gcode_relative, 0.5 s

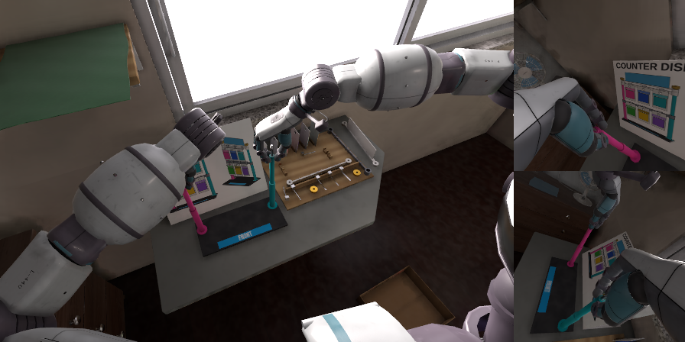R 652 151 287, 0 -1 -100, 26 97 -1, 5, tips 22 45 152, 30 73 154, 6 68 153. L 615 427 288, 0 -1 -100, -42 -91 1, 8, tips 21 -40 153, 30 -67 155, 6 -71 155. Base. Camera 132 279 865, 63 -9 -77, -21 -98 -5

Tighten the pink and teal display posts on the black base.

T1 G91 G1 X0.1 Y2.6 Z0.4 A-0.3 B0.0 C-35.6 S0.0
T1 M100 (thumb) 0.3 -2.5 1.2
T1 M100 (index) 0.2 1.6 1.0
T2 G91 G1 X-1.2 Y0.7 Z-1.6 A-0.4 B-0.1 C-35.5 S0.0
T2 M100 (thumb) 2.0 -18.0 -5.3
T2 M100 (index) -0.8 6.3 -4.6
T2 M100 (middle) 0.8 6.3 -2.6
